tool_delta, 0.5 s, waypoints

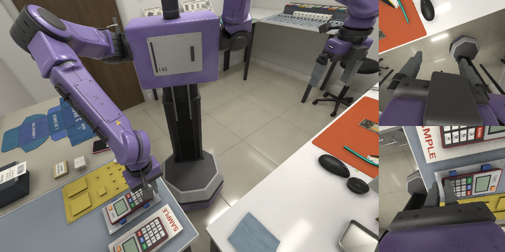R -161 517 273, 0 100 -1, -82 -1 -58, 17. L 425 300 510, 0 100 0, -99 0 -11, 94. Base. Camera 559, -5 67 74, 100 7 0

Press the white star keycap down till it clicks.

R500500520501499500499 L503500501500500500500 B500500500
